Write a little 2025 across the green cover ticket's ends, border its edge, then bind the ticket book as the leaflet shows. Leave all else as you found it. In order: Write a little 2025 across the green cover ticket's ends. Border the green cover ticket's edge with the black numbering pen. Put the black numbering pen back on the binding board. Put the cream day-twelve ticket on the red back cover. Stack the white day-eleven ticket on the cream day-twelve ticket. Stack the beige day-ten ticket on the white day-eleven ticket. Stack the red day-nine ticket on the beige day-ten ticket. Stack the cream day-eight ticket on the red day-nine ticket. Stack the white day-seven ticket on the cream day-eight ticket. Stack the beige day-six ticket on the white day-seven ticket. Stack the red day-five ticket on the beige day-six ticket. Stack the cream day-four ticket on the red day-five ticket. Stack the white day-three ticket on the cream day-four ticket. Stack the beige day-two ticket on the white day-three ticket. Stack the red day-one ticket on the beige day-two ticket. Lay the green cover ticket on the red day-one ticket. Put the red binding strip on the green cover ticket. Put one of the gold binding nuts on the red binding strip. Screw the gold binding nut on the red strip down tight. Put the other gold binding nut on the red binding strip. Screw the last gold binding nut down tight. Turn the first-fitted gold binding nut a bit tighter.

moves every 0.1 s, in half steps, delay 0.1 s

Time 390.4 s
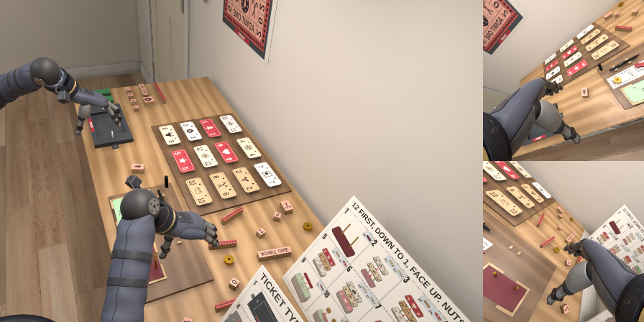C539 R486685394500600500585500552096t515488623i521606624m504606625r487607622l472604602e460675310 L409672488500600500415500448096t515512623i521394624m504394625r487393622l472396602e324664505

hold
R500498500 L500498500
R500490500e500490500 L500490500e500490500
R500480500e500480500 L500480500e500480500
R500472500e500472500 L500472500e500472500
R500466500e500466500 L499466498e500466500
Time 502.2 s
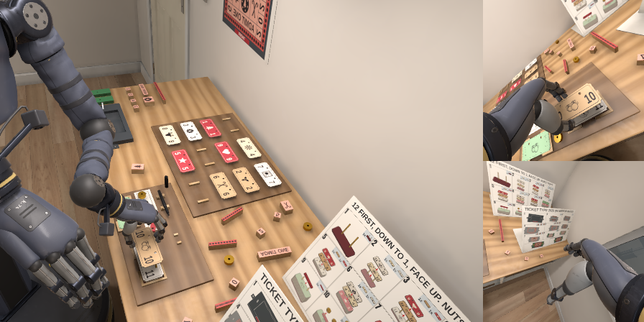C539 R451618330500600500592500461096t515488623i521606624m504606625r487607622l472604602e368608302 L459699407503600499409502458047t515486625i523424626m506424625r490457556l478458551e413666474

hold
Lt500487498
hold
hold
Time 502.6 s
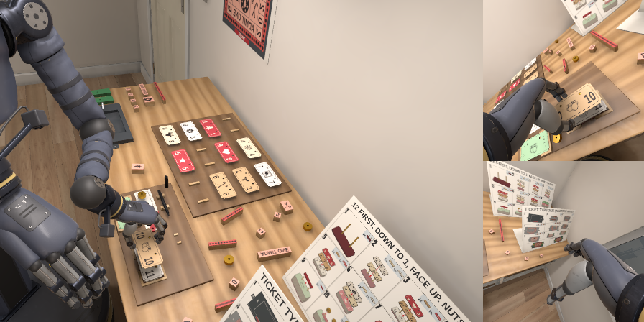C539 R451618330500600500592500461096t515488623i521606624m504606625r487607622l472604602e368608302 L459700407503600499409502458047t515486624i523424626m506424625r490457556l478458551e413666474

L500510500
L500520500
L498524501500502500500
L500522500e501500508
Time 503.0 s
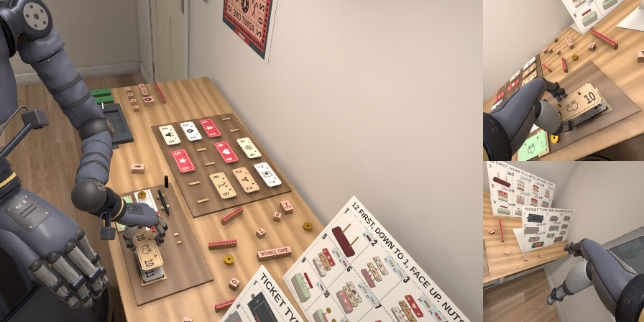C539 R451618330500600500592500461096t515488623i521606624m504606625r487607622l472604602e368608302 L459703407503600499409502458047t515486624i523424626m506424625r490457556l478458551e412667474

L501516502
L501508502
L498504501
hold
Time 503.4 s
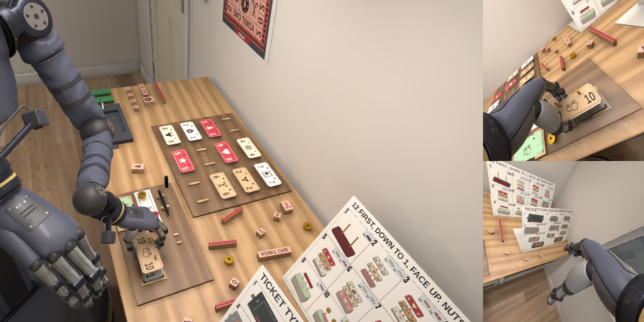C539 R451618330500600500592500461096t515488623i521606624m504606625r487607622l472604602e368608302 L459706407503600499409502459047t515486624i523424626m506424625r490457556l478458551e413666475

L497500499
L499500498
L502500499
hold
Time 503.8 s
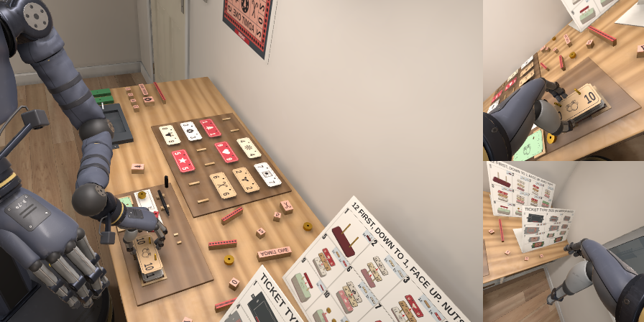C539 R451618330500600500592500461096t515488623i521606624m504606625r487607622l472604602e368608302 L459706407503600499409502459047t515486624i523424626m506424625r490457556l478458551e412667475

hold
L500502500
hold
L498500501
hold
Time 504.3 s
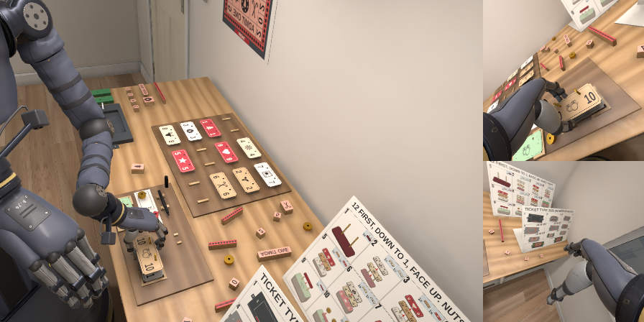C539 R451618330500600500592500461096t515488623i521606624m504606625r487607622l472604602e368608302 L459706407503600499409502459047t515486624i523424626m506424625r490457556l478458551e412667475

hold
hold
L501516502
L501532502500502500500t499488499
L500532500
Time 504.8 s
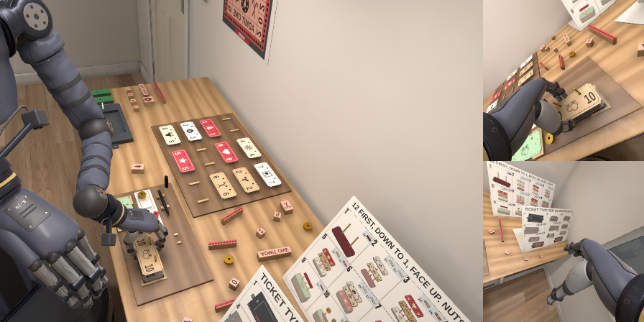C539 R451618330500600500592500461096t515488623i521606624m504606625r487607622l472604602e368608302 L459710407503600499409502459047t515486624i523424626m506424625r490457556l478458551e412667475

L500522500
L500512500
hold
hold
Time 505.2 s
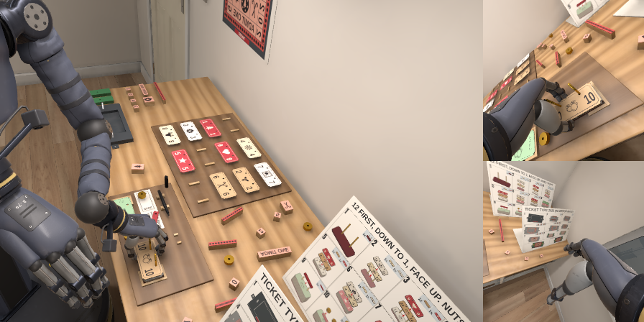C539 R451618330500600500592500461096t515488623i521606624m504606625r487607622l472604602e368608302 L459713407503600499409502459048t514487624i524424625m506424625r490457556l478458551e411667475

Lt501490499i500505499m500504499
Lt500497500i500502500m500501500
Lt500501500i500499500m500499500
Lt500502500i500498500m500498500
Lt500503500i500497500m500497500
Lt500504500i500496500m500496500
Lt501504500i500494500m500494500r500501502l501502502
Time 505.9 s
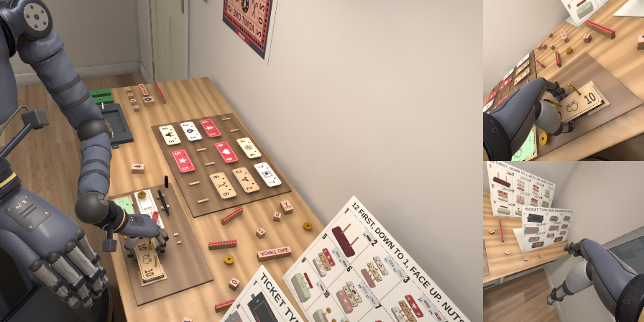C539 R451618330500600500592500461096t515488623i521606624m504606625r487607622l472604602e368608302 L459713407503600499409502459053t514489624i524421626m506421626r490457556l478458551e411667475

Lt501501500i500495500r500502506l501503503
Lr500501504l500502505
Lr500501503
Lr500500502l500500502
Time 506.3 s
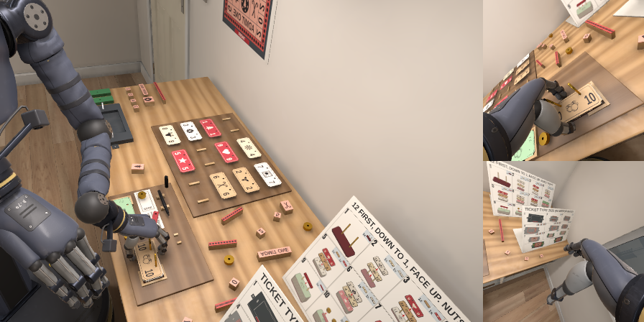C539 R451618330500600500592500461096t515488623i521606624m504606625r487607622l472604602e368608302 L459713407503600499409502459060t514491624i524416626m506416625r490459561l478461555e411667475

Ll501500502
Lr500500502
Lr500500502
Lr500500502l500500502
L500496500r500500502
L500474500
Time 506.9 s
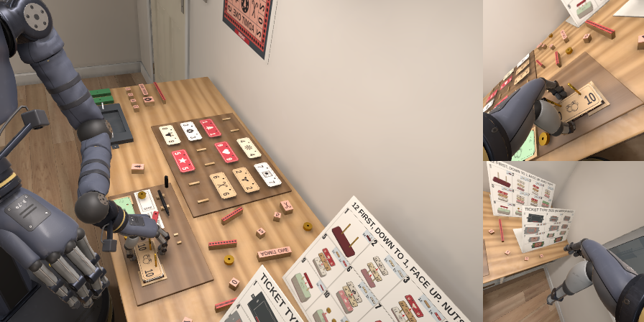C539 R451618330500600500592500461096t515488623i521606624m504606625r487607622l472604602e368608302 L459712407503600499409502459060t514491624i524416626m506416625r490459564l479461559e411667475

L500448500r500501501
L500426500r500501501e520490497
L501416504e527488497
L507420521e524488508
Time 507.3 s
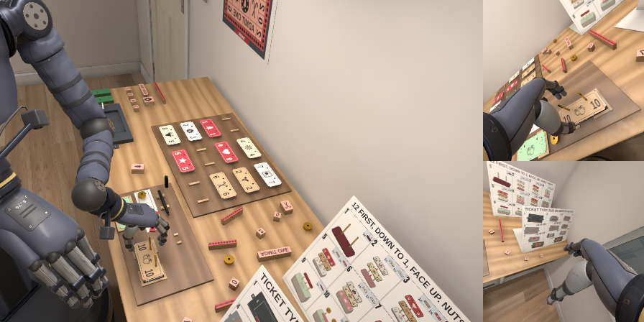C539 R451618330500600500592500461096t515488623i521606624m504606625r487607622l472604602e368608302 L459698407503600499409502459060t515491624i524416626m506416625r490460566l479461559e415666475

L517432543e522490526
L527460569e518492555
L534486590e510492577
L538498599e504490588
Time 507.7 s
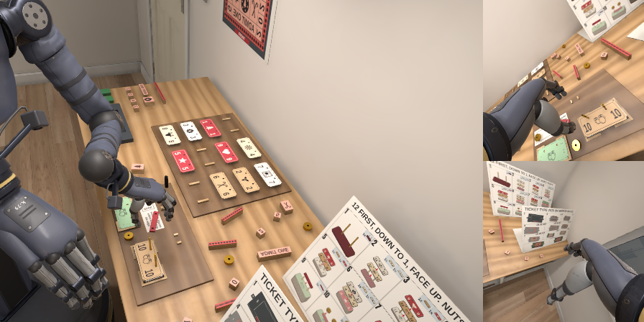C539 R451618330500600500592500461096t515488623i521606624m504606625r487607622l472604602e368608302 L464688421503600499409502459060t515491624i524416626m506416625r490460566l479461559e418664486

L540500600e500484589
L539500598e497480588
L538500599502498499500e494476585
L538500599e492472584
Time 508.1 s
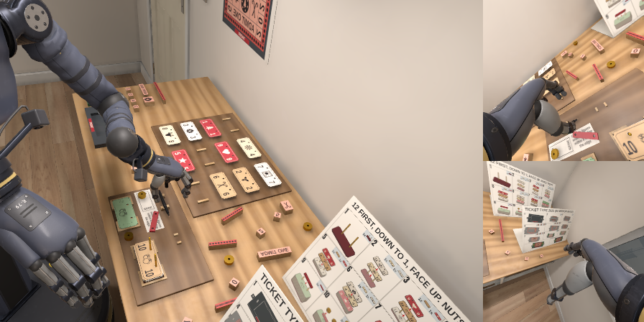C539 R451618330500600500592500461096t515488623i521606624m504606625r487607622l472604602e368608302 L473688443503600499409502459060t515491624i524416626m506416625r490460566l479461559e417660506

L539500598e489466582
L539500598e488462581
L538500599e487458577
L538500599e485456571
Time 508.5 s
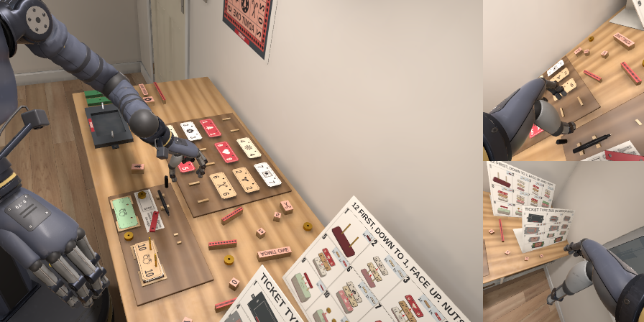C539 R451618330500600500592500461096t515488623i521606624m504606625r487607622l472604602e368608302 L481688465503600500409502459060t515491624i524416626m506416625r490460566l479461559e415651523

L539500598e486452567
L539500598e487450560
L538498599502498499500e488448555
L537498597
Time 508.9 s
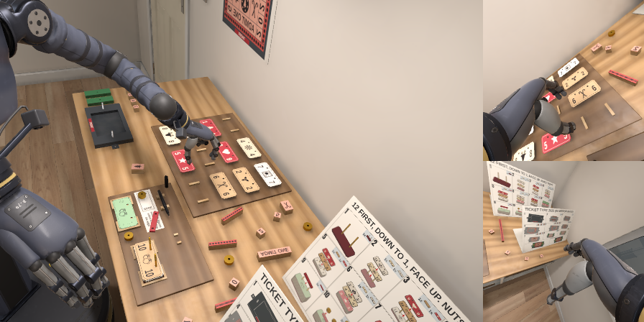C539 R451618330500600500592500461096t515488623i521606624m504606625r487607622l472604602e368608302 L489688487503600500409503458060t515491624i524416626m506416625r490460566l479461559e411640537

L539500598
L539500598
L538500599
L537502597
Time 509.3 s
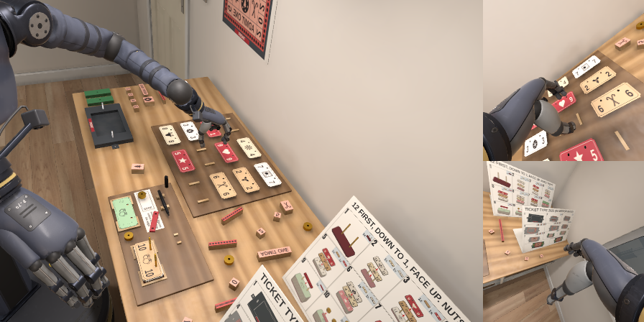C539 R451618330500600500592500461096t515488623i521606624m504606625r487607622l472604602e368608302 L498688508503600500409503458060t515491624i524416626m506416625r490460566l479461559e409630546

L537506593e500464519
L533520582e503484508
L525538565e501504497
L513556538
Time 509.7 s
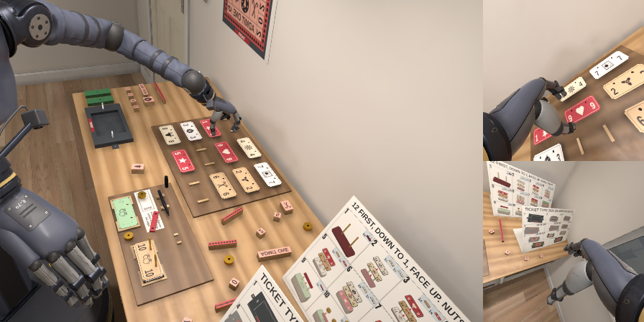C539 R451618330500600500592500461096t515488623i521606624m504606625r487607622l472604602e368608302 L505693526503600500409502458060t515491624i524416626m506416625r490460566l479461559e409626548

L505562515502498499500
L501562502
L499550498502500499500
L499528498
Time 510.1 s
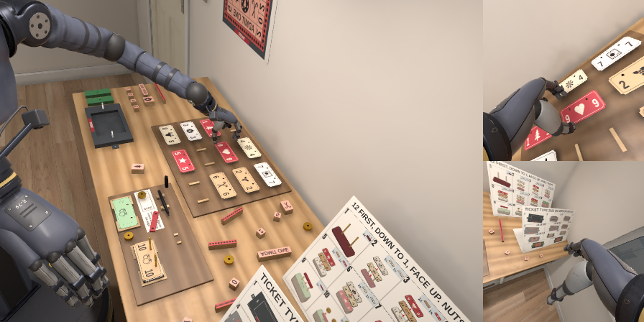C539 R451618330500600500592500461096t515488623i521606624m504606625r487607622l472604602e368608302 L506706528503600501409503458060t515491624i524416626m506416625r490460566l479461559e409634543

L498510501
hold
hold
hold
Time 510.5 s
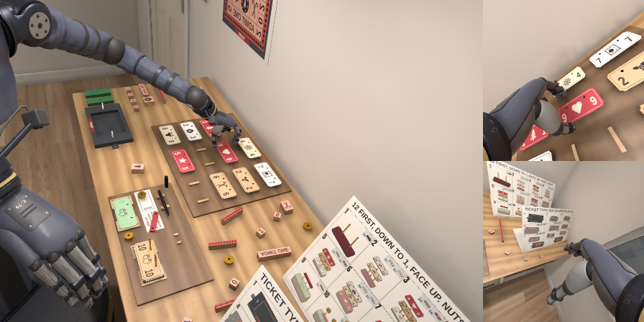C539 R451618330500600500592500461096t515488623i521606624m504606625r487607622l472604602e368608302 L506707528503600501409503458060t515491624i524416626m506416625r490460566l479461559e409635543

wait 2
L500514500
L500528500
L500532500
L500528500
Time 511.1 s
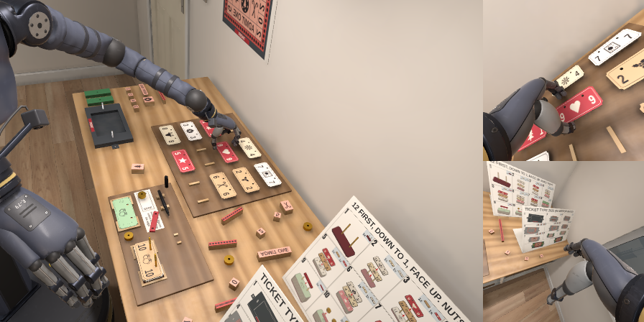C539 R451618330500600500592500461096t515488623i521606624m504606625r487607622l472604602e368608302 L505711528503600501409503458060t515491624i524416626m506416625r490460566l479461559e409638541

L500516500
hold
Lt501499500
hold
